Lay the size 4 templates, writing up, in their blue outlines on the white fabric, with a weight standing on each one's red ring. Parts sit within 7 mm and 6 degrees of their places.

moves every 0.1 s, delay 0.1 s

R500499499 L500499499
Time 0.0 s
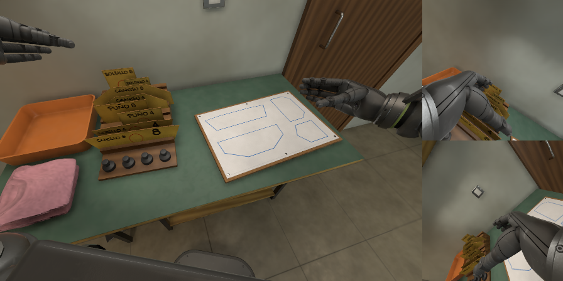C552 R554555324401509512513518597081t513490603i518589604m503590605r489590602l476588586e623583237 L434532330556546569581489442081t513510603i518411604m503411605r489410602l476412586e376531237

R500497499 L500497499
R500492499e500493500 L500492499e500493500
R500484499e500485500 L500485499e500484499
R500476499e500477500 L500476498e500477500
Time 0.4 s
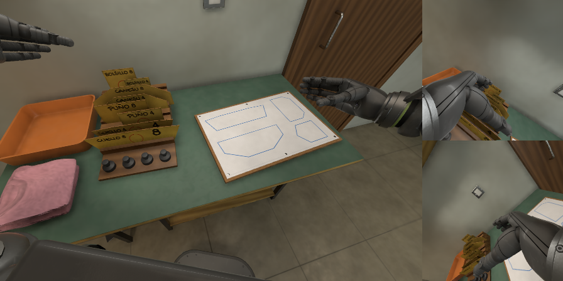C552 R554554324401509512513519597081t513490603i518589604m503590605r489590602l476588586e623584237 L434531330556546569581489442081t513510603i518411604m503411605r489410602l476412586e376532237

R500469498e500472502 L500469498e500474502
R500468498e501472502 L500468498e500474503
R500472499e500474501 L500472499e500475502
R500474499e500475500 L500474499e500475501
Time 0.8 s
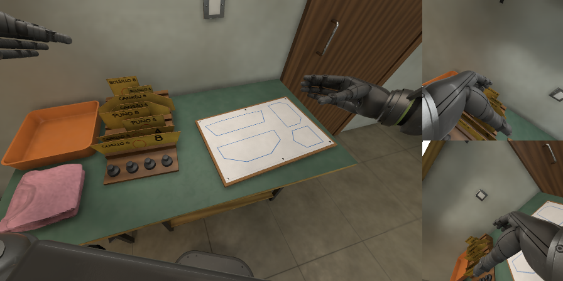C552 R554553324401509512513519597081t513490603i518589604m503590605r489590602l476588586e623584237 L434530330556546569581489442081t513510603i518411604m503411605r489410602l476412586e376532238

R500475499e500475500 L500475499e500475500
R500475499e500475500 L500475499e500475500
R500475499e500475500 L500475499e500475500
R500475499e500476500 L500475499e500475500
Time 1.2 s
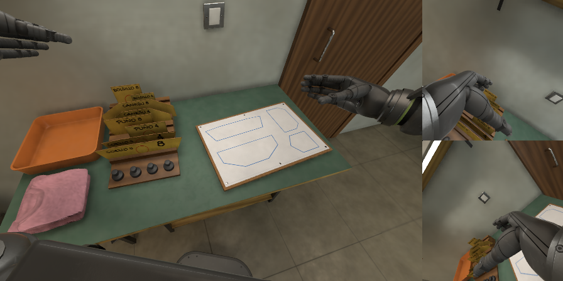C552 R554553324401509512513519597081t513490603i518589604m503590605r489590602l476588586e623584237 L434530330556546569581489442081t513510603i518411604m503411605r489410602l476412586e376532238

R500476499e500476500 L500476499e500476500
R500477499e499477499 L500477498e500477500
R500481498e499478497 L500480498e500476497
R500488498e499485497 L500487498e500482498
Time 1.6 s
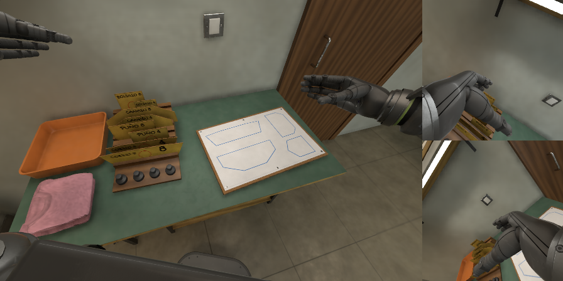C552 R554553325401509512513519597081t513490603i518589604m503590605r489590602l476588586e623584237 L434530330556546569581489442081t513510603i518411604m503411605r489410602l476412586e375532238

hold
R500498499
hold
hold
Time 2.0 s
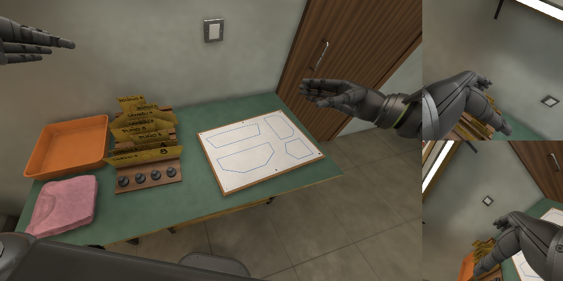C552 R554555324401509512513519597081t513490603i518589604m503590605r489590602l476588586e623584237 L434532330556546569581489442081t513510603i518411604m503411605r489410602l476412586e376531237

hold
hold
B502498505
B506493516
B512487531
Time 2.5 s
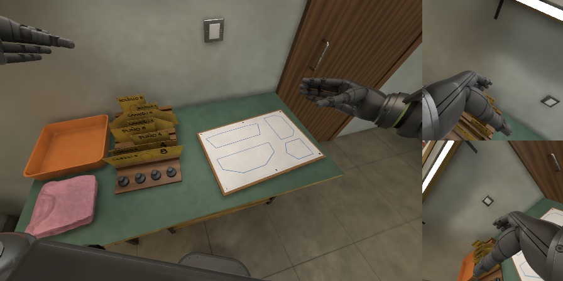C552 R554555324401509512513519597081t513490603i518589604m503590605r489590602l476588586e623583237 L434532330556546569581489442081t513510603i518411604m503411605r489410602l476412586e376531237

B517482546
B523477558
B527473567
B529471573
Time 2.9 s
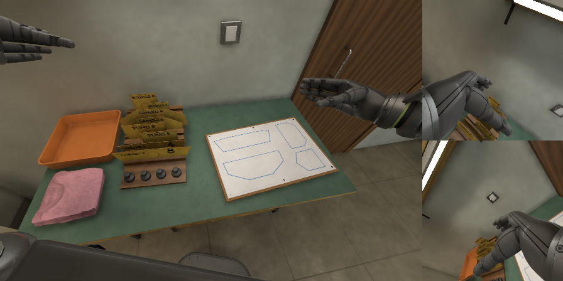C552 R555555325401509512513518597081t513490603i518589604m503590605r489590602l476588586e624584237 L434532330556546569580489442081t513510603i518411604m503411605r489410602l476412586e376531238

B530471577
B530471577
B529472573
B526474566
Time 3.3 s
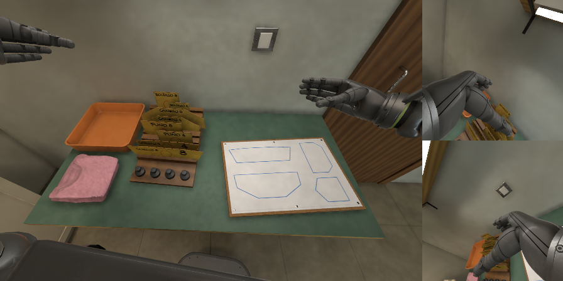C552 R554555325401509512513519597081t513490603i518589604m503590605r489590602l476588586e623584237 L434531330556546569581489442081t513510603i518411604m503411605r489410602l476412586e375531237

B522477556
B517482544
B511488530
B505495514
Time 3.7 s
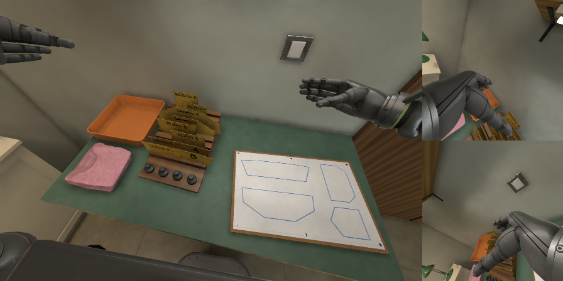C552 R554555324401509511513519597081t513490603i518589604m503590605r489590602l476588586e622583236 L434531330556546569581489442081t513510603i518411604m503411605r489410602l476412586e375531236

hold
hold
L498500499
hold
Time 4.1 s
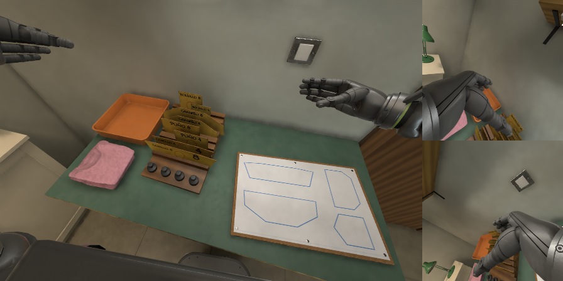C552 R554555324401509512513518597081t513490603i518589604m503590605r489590602l476588586e623583236 L434531330556546569581489442081t513510603i518411604m503411605r489410602l476412586e376531237

hold
hold
hold
hold
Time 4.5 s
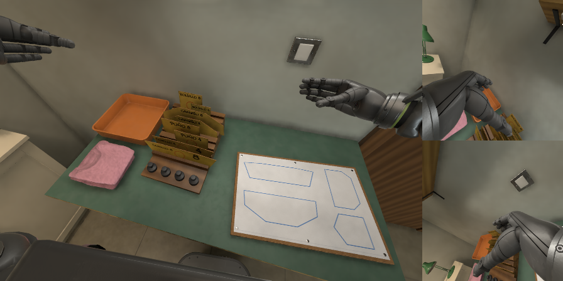C552 R554555324401509512513519597081t513490603i518589604m503590605r489590602l476588586e623583236 L434532330556546569581489442081t513510603i518411604m503411605r489410602l476412586e375531237

hold
Rr500496501
Ri501500500m501500500r500476499l501487505
Ri502500500r501449481l504461502
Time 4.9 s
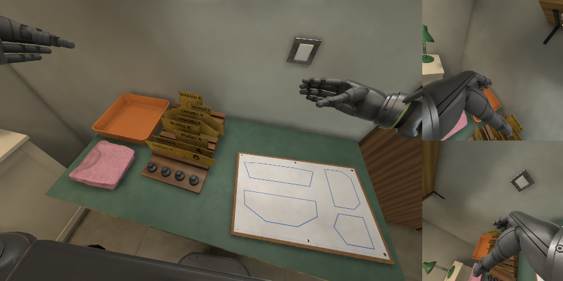C552 R554555324401509512513519597081t513490603i518589604m503590605r489589602l476588586e623583237 L434532330556546569581489442081t513510603i518411604m503411605r489410602l476412586e376531237

Rm502500500r502450459l506447481
Rr503471456l505460461
Rl503483465
hold
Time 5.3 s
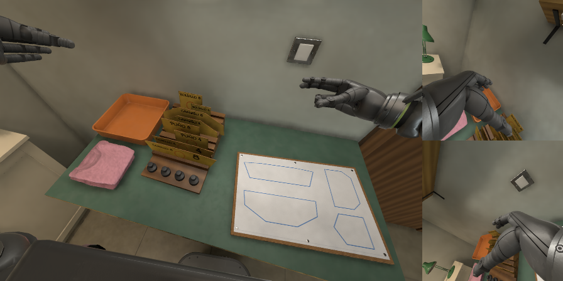C552 R554555324401509512513519597081t513490603i520589604m505590605r492534566l482534570e623583237 L434532330556546569581489442081t513510603i518411604m503411605r489410602l476412586e376531237

Rl500502495
R500500499r500500499l500501497
R498502501499500500500l501500498
R494507505497500501500
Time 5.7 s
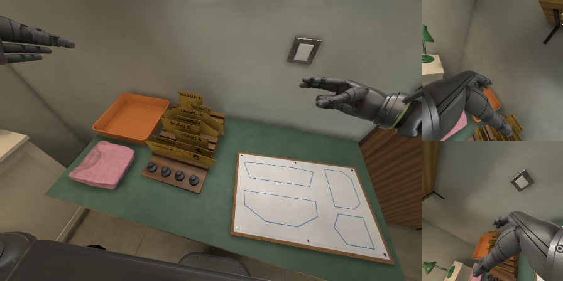C552 R554555324401509512513519597081t513489603i520589604m505590605r491534556l482533551e623583236 L434532330556546569581489442081t513510603i518411604m503411605r489410602l476412586e375531237

R488514511494499502500e492510516
R480522516490498502500e488515524
R469528521487497501500
R457534524485496499500
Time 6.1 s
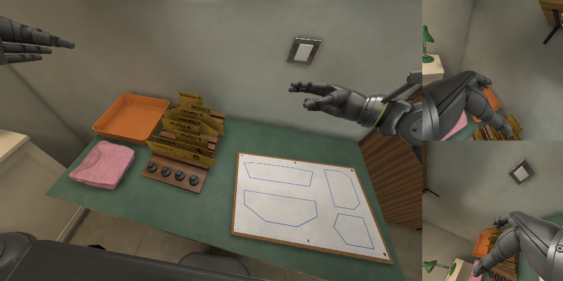C552 R550561329401508509511527596081t513489603i520589604m505590605r491534556l482532550e621586241 L434532330556546569581489442081t513510603i518411604m503411605r489410602l476412586e375531237

R443539526483495497500e474512551
R429543524482495492500e468507559
R417545520482494487500e462498566
R410546515485494480500e456489570
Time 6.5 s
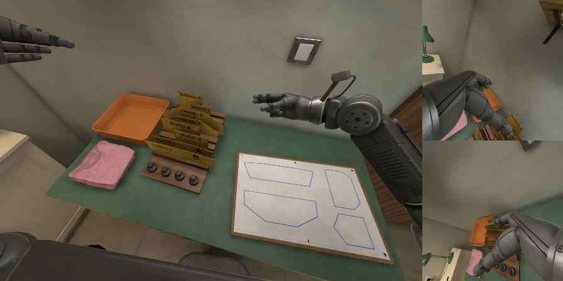C552 R529575338401513501507546589081t513489603i520589604m505590605r491534556l482532550e612591258 L434532330556546569581489442081t513510603i518411604m503411605r489410602l476412586e375531237

R408548510489495474500e451478571
R414549505494498467500e447468568
R426548503501501463500e444458563
R442544505508504460500e444450555
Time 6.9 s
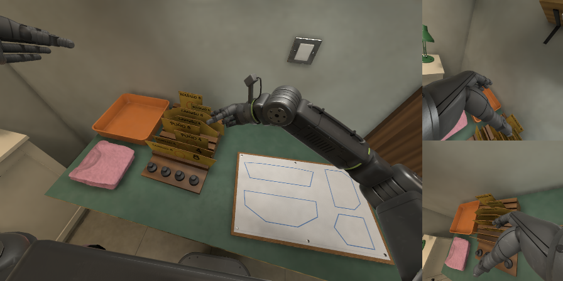C552 R499593341410542491517554583081t513489603i520589604m505590605r491534556l482532550e597586281 L434532330556546569581489442081t513510603i518411604m503411605r489410602l476412586e376531237

R460537511516506460500e444446546
R476528517522507461500e444443537
R490517523527508465500e448446527
R500505527529508469500e454451518
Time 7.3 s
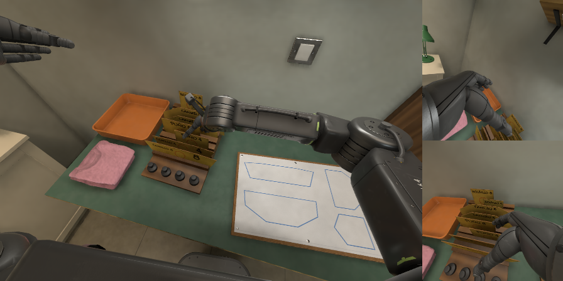C552 R486607346438578507541524588081t513489603i520589604m505590605r491534556l482532550e578569298 L434532330556546569581489442081t513510603i518411604m503411605r489410602l476412586e376531237

R505495528529506475500e459456512
R507489525527505480500e465464507
R507488520522503485500e474471503
R506488514516502490500e481481501 Le500500500
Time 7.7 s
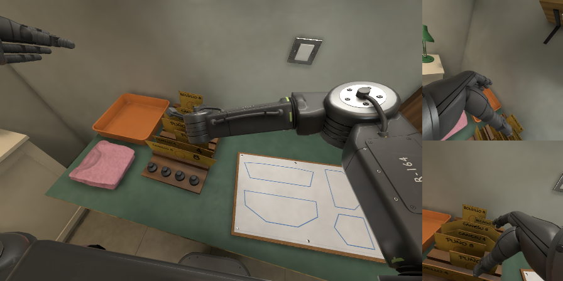C552 R488606357464585539548481586081t513489603i520589604m505590605r491534556l482532550e564553303 L434532330556546569581489442081t513510603i518411604m503411605r489410602l476412586e376531237

R504492508509501494500
hold
R501499499
hold
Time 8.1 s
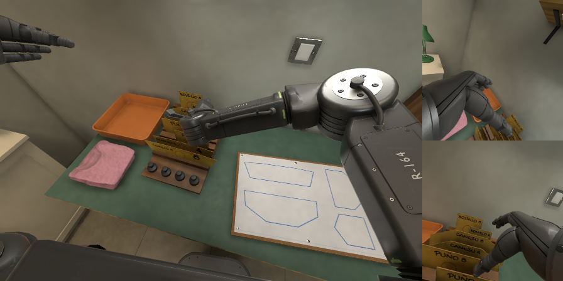C552 R489604360471583548547469582081t513489603i520589604m505590605r491534556l482532550e559548304 L434531330556546569581489442081t513510603i518411604m503411605r489410602l476412586e376531237

hold
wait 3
R502499498
hold
hold
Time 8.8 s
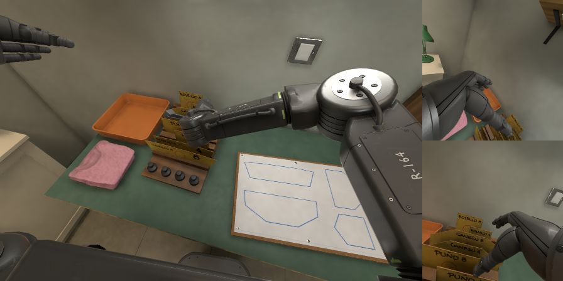C552 R489604360471583548548469582081t513489603i520589604m505590605r491534556l482532550e559548304 L434531330556546569581489442081t513510603i518411604m503411605r489410602l476412586e376531236

R501499498
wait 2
R501501499t500503501i500494501m500497500
R501503499t500509501i500488501m500491500
R501507498t500512501i500486501m500488500
R501510498t500512500i500488500m500488500
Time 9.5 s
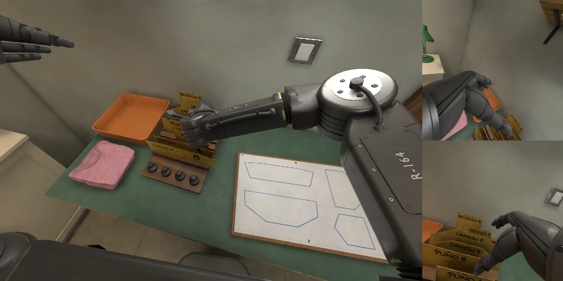C552 R489604360471583548548469582079t513493604i520583605m505586605r491534556l482532550e559548304 L434531330556546569581489442081t513510603i518411604m503411605r489410602l476412586e376531237

R501512498t500511500i500489500m500488500
R501514499t500512500i500489500m500488500
R501515499t500514500i500489500m500488500
R501515499t500512500i500488500m500488500e496508500
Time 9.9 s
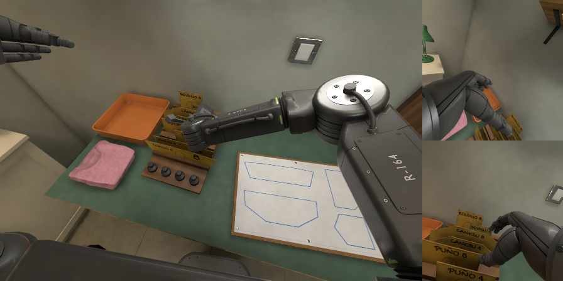C552 R489608360471583548548469582049t513508605i520567606m505571605r491534556l482532550e559551304 L434531330556546569581489442081t513510603i518411604m503411605r489410602l476412586e376531236

R501514498t500510500i500488500m500488500e496507500
R501514498t500510500i500494500m500489500e496508500
R501514499t500503500i500496500m500495500e495509500
R501514499t500504500m500497500
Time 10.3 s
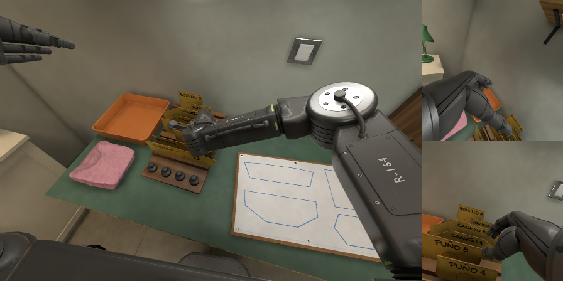C552 R489614360471583548547469582021t513521605i520554606m505556606r491534556l482532550e558554304 L434532330556546569581489442081t513510603i518411604m503411605r489410602l476412586e376531236

R501514499t500501499i500497499m500498499
R501513499t501508497i500495498m500495498r500500498l500501499e499514499
R501510499t500502500i500499500m500499500r500500499e503516498
R501507498t500506499i500498500m500498500l500500499e504517498
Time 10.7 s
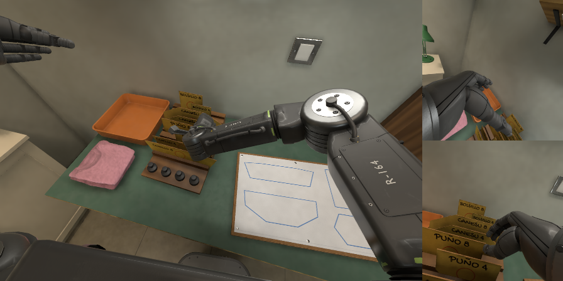C552 R489619360471583548548469582013t513526604i520551605m505552605r491534555l482533550e557558304 L434532330556546569581489442081t513510603i518411604m503411605r489410602l476412586e376531236

Rt500509498i499496499m500496499r500500498l500500498e502510499
R501501499t500498500i500502500m500501500r500500501l500500501
Rt500495502m500503501l500500501
hold
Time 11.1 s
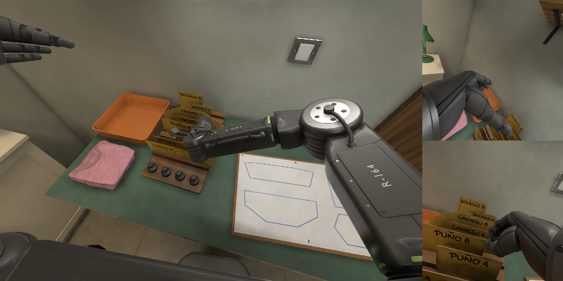C552 R489621360471583548547469582003t513533602i519548604m505549604r492533554l482533549e558561303 L434531330556546569581489442081t513510603i518411604m503411605r489410602l476412586e376531236

hold
R500508499500500501500
R498516499e497518497
R496524499e496528495
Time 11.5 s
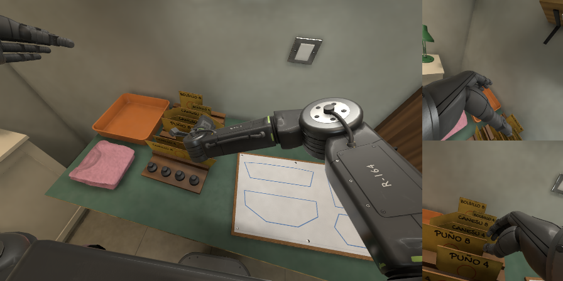C552 R489621360471583548548469582014t513526605i520552605m505552605r491534555l482533550e558562303 L434531330556546569581489442081t513510603i518411604m503411605r489410602l476412586e376531237

R495525499e496533493
R495524499e496533492
R495520500t500505500i500498501m500497500e496530491
R496516500t500507500i500496501m500495500e496524492
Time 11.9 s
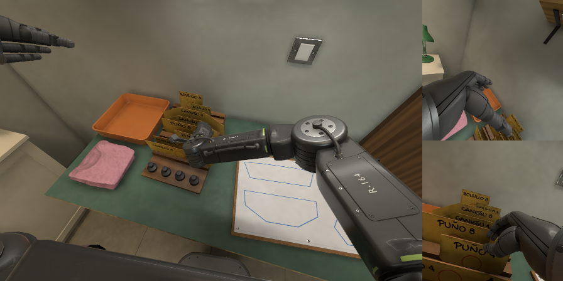C552 R487630360471583548548470582014t513526605i520552605m505552605r491534556l482533550e556572301 L434531330556546569581489442081t513510603i518411604m503411605r489410602l476412586e376531236

R497512499t500507500i500495500m500494500e496519493
R498507498t500507499i500493499m500494499e498514495
R499502498t500501499i500493499m500494499e500511496
Rt500504498i500498499m500499499e502509496
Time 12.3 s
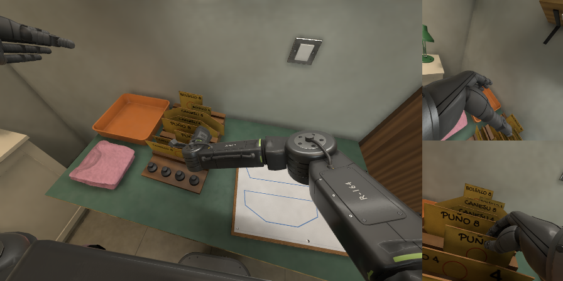C552 R486635360471583548548469582002t513532605i520547606m505546605r491534556l482533550e555580299 L434532330556546569581489442081t513510603i518411604m503411605r489410602l476412586e376531237

R500499498t501512496i499496498m499496498r500500499l500500499
Rt502522491i498493497m499493496r500500497l501500498
Rt503524489i497490495m499490494
Rt503522490i497489495m499489494l501500498
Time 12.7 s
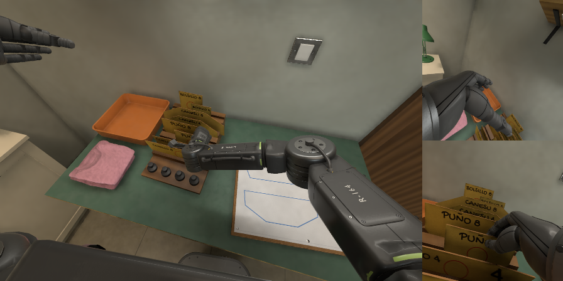C552 R485635360470583548548469582000t513535604i520546605m505546605r492534554l482533549e555582298 L434532330556546569581489442081t513510603i518411604m503411605r489410602l476412586e376531236

Rr500500498l501500498
Rr500500498
R501498499r500500498l500500498
R501494499
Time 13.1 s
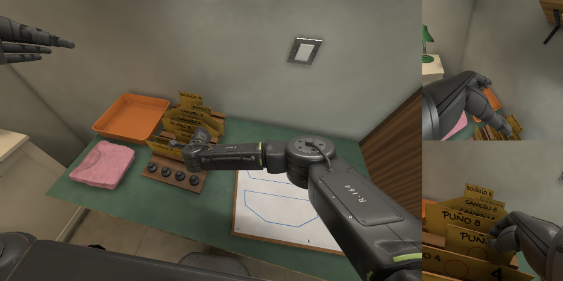C552 R485635360470583548548469582000t512536604i519546605m503546605r492533552l483533547e556582298 L434532330556546569581489442081t513510603i518411604m503411605r489410602l476412586e376531237

R501489499r500500498l500500498
R501478498
R501468497
R501456496500499500500t503520490m501488493r500501498l500501499
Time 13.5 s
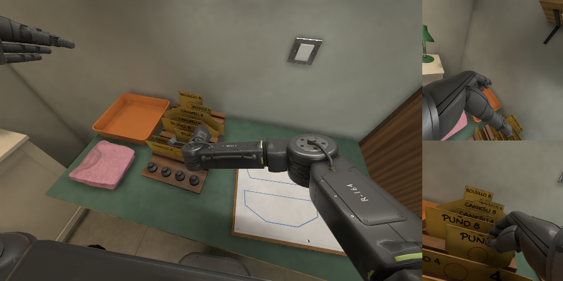C552 R485632360470583548548469582000t512536604i519546605m503546605r492533550l482533545e556581299 L434532330556546569581489442081t513510603i518411604m503411605r489410602l476412586e376531236

R503450494499499499500e508460512
R513450492496497496500e515446513
R527457490492495492500i498488495m500490495r500501499l500501499e526442509
R544469488487492488500e536437503
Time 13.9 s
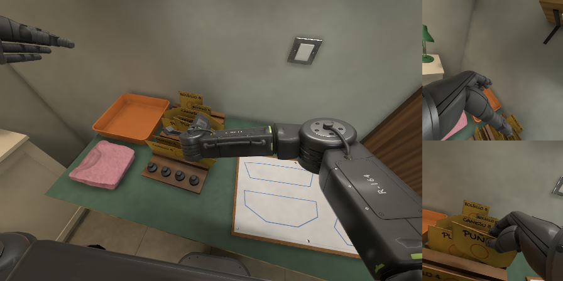C552 R486616358471584546546470583000t513536604i519545605m504544604r492534548l482534544e560569302 L434532330556546569581489442081t513510603i518411604m503411605r489410602l476412586e376531236

R558480486483490484500e545440495
R568491484480488483500e550448488
R571498484478486483500t502521490r499501500
R572503483478484483500
